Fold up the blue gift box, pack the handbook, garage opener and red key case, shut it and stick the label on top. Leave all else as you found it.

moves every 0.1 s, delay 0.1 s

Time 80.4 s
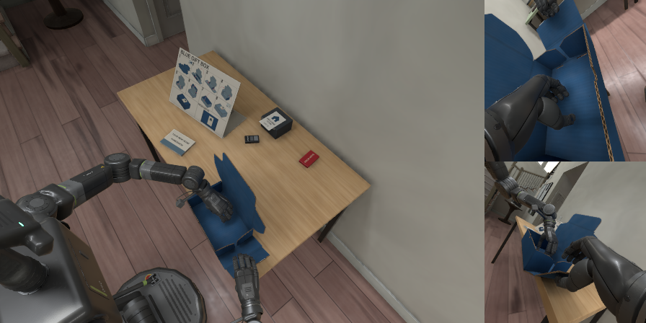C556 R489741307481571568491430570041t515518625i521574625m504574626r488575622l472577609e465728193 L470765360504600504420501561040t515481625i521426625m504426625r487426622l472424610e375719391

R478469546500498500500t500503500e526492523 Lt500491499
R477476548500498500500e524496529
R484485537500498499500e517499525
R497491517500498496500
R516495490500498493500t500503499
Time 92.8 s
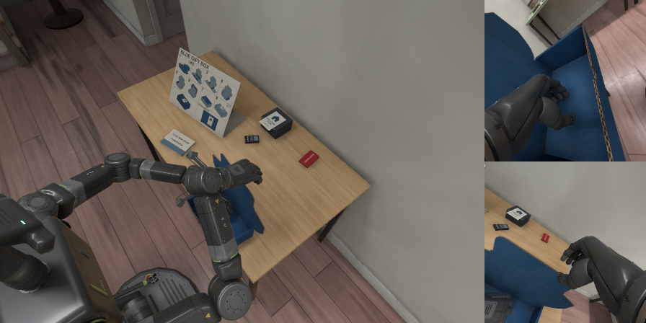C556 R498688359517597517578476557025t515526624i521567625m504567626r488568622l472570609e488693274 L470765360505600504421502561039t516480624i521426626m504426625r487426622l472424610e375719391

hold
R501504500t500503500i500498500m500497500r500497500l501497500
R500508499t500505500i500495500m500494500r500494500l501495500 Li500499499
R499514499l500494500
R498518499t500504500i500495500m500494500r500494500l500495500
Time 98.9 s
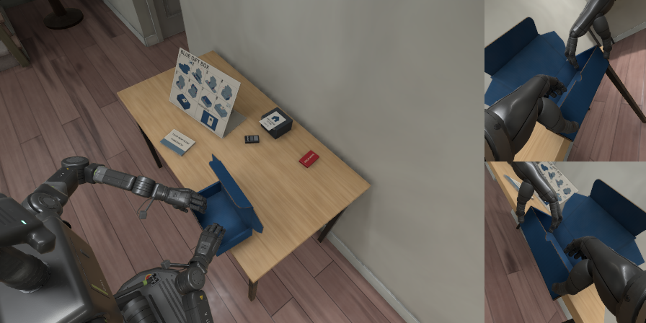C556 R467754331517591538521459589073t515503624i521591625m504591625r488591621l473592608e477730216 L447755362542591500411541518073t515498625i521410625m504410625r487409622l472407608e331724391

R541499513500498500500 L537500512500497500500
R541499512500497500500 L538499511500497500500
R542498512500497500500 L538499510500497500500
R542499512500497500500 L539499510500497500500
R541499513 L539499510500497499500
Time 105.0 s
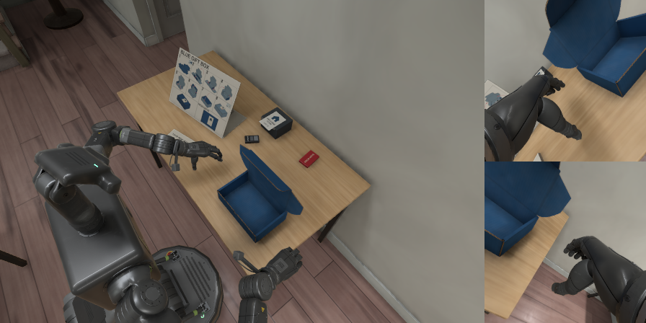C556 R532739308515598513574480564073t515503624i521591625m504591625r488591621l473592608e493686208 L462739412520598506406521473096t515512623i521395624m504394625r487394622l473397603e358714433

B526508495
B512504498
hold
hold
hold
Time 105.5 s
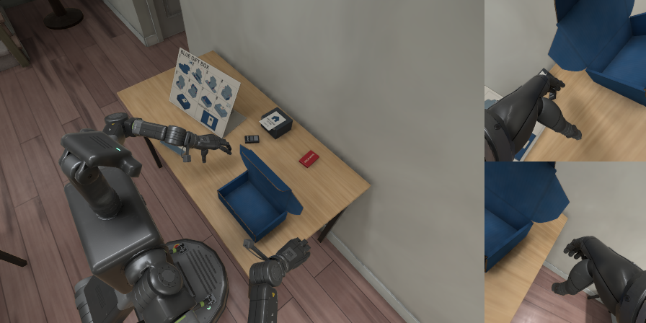C556 R536738313516598514575479563073t515503624i521591625m504591625r488591621l473592608e497685213 L467739417520598506406521474096t515512623i521395624m504394625r487394622l473397603e363714440

hold
hold
hold
hold
hold
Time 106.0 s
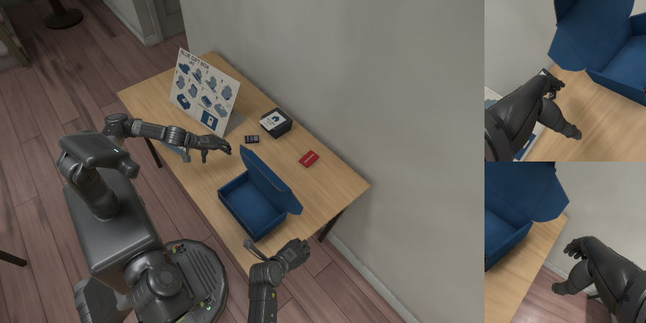C556 R536739313515598514575480563073t515503624i521591625m504591625r488591621l473592608e497686213 L467739417520598506406521474096t515512623i521395624m504394625r487394622l473397603e363714439

hold
hold
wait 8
L494501505500498501500
L486503512499495501500
L473506521498490502500
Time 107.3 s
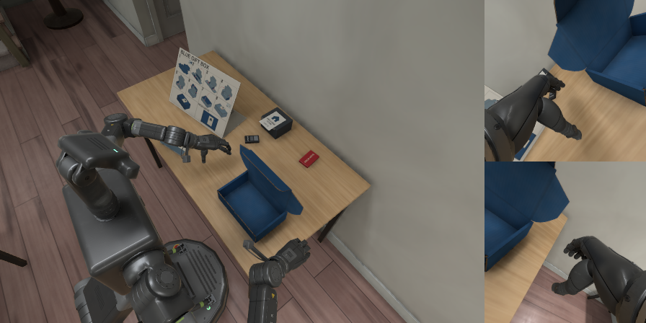C556 R536739313515598514575479563073t515503624i521591625m504591625r488591621l473592608e497686213 L466739418520598506406521473096t515512623i521395624m504394625r487394622l473397603e363714439

L464509528498487503500
L458510533498485503500
L457510535497484503500
L457509535497484504500
L457510535498484504500
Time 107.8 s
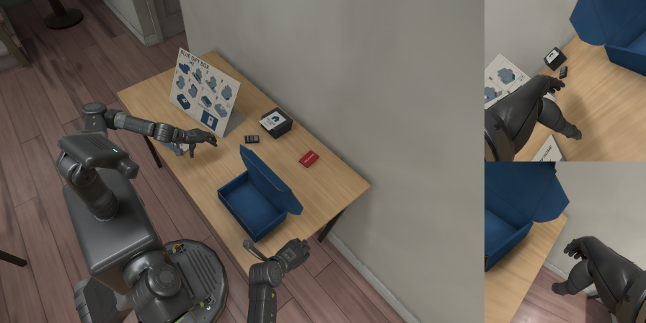C556 R536738313515598514575479563073t515503624i521591625m504591625r488591621l473592608e497686213 L449743431514599506413516453096t515512623i521395624m504394625r487394622l473397603e345696439

L457510535498485504500
L457510534497484504500
L457510535497484504500
L457510535498484503500
L458512534498485503500
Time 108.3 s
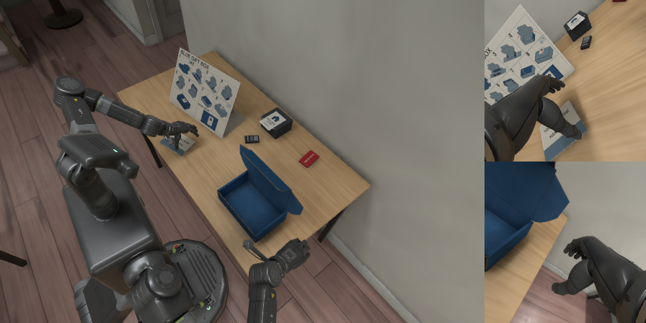C556 R536738313515598514575479563073t515503624i521591625m504591625r488591621l473592608e497686213 L425749449506600504430507429096t515512623i521395624m504394625r487394622l473397603e338659434

L463514531498486503500
L476517520498491503500
L490517509
L498512501500499501500
hold
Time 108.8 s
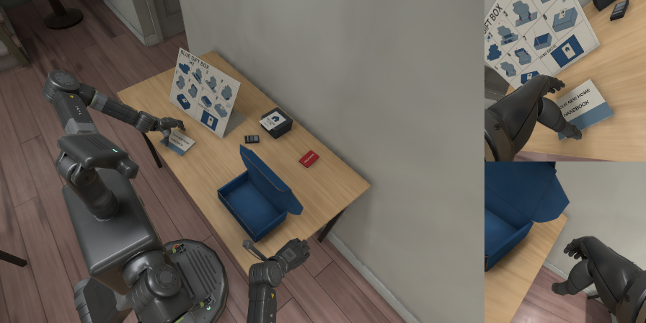C556 R536738313515598514575479563073t515503624i521591625m504591625r488591621l473592608e497686213 L412756459502600502442503419096t515512623i521395624m504394625r487394622l473397603e337657433

hold
hold
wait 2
L502499500
hold
hold
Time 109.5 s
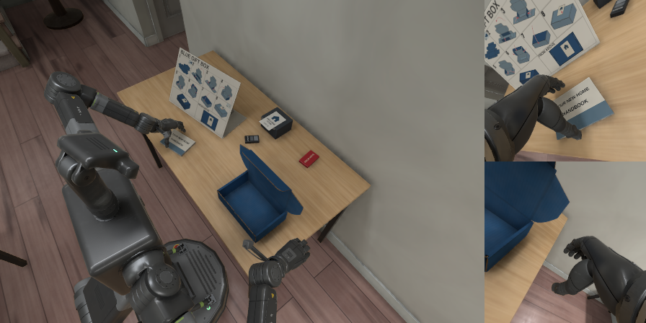C556 R536738313515598514575479563073t515503624i521591625m504591625r488591621l473592608e497686213 L412757459502600502442503418096t515512623i521395624m504394625r487394622l473397603e337659434

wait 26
Lt500501500i500498499
Lt500506497i500491496m500495498r500498499l499498499
Lt499514493i500483491m500487493r500491495l499494496
Lt500519487i500483488m500480487r501487492l498487490
Lt502517487i500484487m500481486r500480485l498485487
Lt502511490m500489491r500485488l498484485
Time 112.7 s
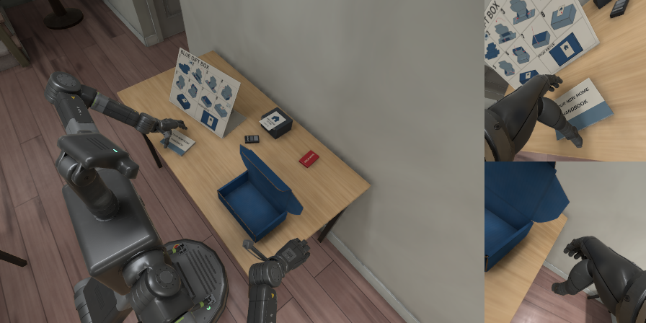C556 R536738313515598514575479563073t515503624i521591625m504591625r488591621l473592608e497686213 L412757459502600502442503418096t515526616i521380616m504382619r487386618l472393600e337659434

Lt499505495m500494495r500490491
Lm500498498r500495496l499493492
Lt499501499l499495494
L502503500t500496504i500507505m500506504r500504504l501505505
L504509499
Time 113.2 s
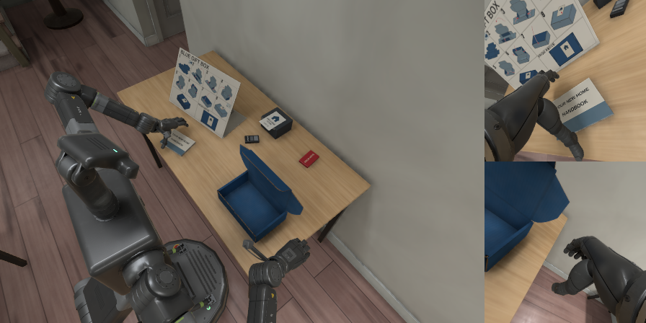C556 R536738313515598514575479563073t515503624i521591625m504591625r488591621l473592608e497686213 L412757459502600502442503418096t515536606i521370607m504370609r487369604l470378587e337659434

L505517499500499500500t500496504i500506505m500505504r500505504
L504522499t500496503i500504504m500504504r500505504l500505504
L502521499i500504504m500504504r500505504l500505504
L501512500t500496502i500506504m500505504r500505504l500505504
Lt500497502i500507504m500505503r500505504l500507505
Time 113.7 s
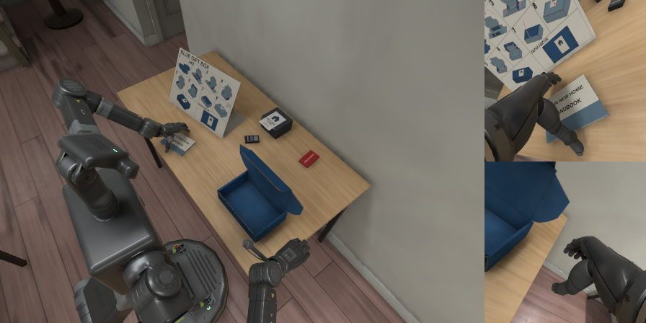C556 R536738313515598514575479563073t515503624i521591625m504591625r488591621l473592608e497686213 L414765459502600502443503418096t515530612i521379615m504377615r488377611l472390598e337668436

Lt500497502i500507504m500505504r500505504l500507505
Lm500505503r500505503
Lt500498501i500504502m500505503r500506503
Lt500497502i500504502m500505503r500506503
Lt500496503i500503502m500505503r500504503
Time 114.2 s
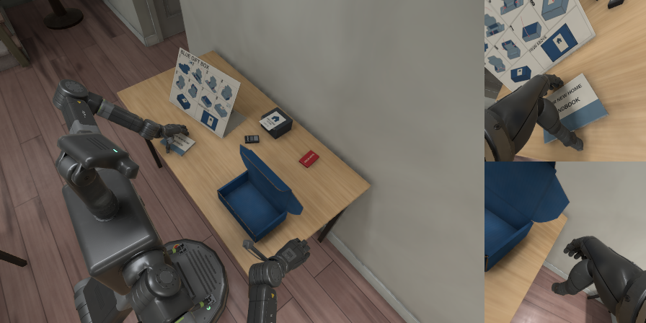C556 R536738313515598514575479563073t515503624i521591625m504591625r488591621l473592608e497686213 L414766459502600502443503418096t515526615i521387620m504385620r488385617l472399604e337669436

Lt500496503i500502502m500505503r500503503l500496498
Lt500495503i500502502m500505503r500504502
Lt500495502i500504502m500505502r500506502
Lt500494503i500506503m500505501r500506501
L500500500t500495503i500505502m500505500
